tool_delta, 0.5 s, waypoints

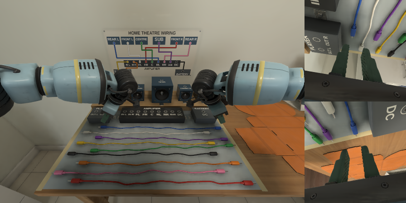R 301 349 346, 57 82 -1, 2 0 100, 23. L -207 348 348, -55 83 2, -6 -2 -100, 23. Base. Head 0 37. Camera 429, 0 60 80, 100 0 0

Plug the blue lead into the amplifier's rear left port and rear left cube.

R520504550499500499500 L508492558498498494500
